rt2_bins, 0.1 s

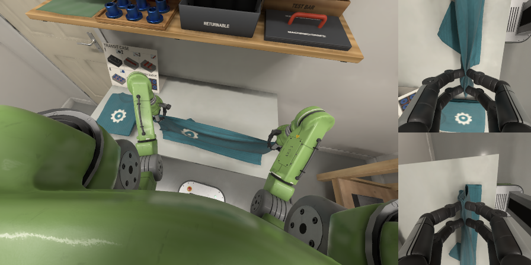R 423 -268 223, 11 0 -99, -99 0 -11, 1, tips 18 -10 144, 18 7 143, -18 8 144, -18 -8 144. L 423 326 223, 12 0 -99, -99 1 -12, 1, tips 18 10 144, 18 -7 143, -18 -9 144, -18 9 144. Base. Camera 92 17 830, 43 12 -90, 27 -96 0

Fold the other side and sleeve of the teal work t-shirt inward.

0 130 128 129 128 128 128 255 128 128 128 128 128 128 128 128 128 128 128 128 130 128 129 128 128 128 255 128 128 128 128 128 128 128 128 128 128 128 128 128 128 128
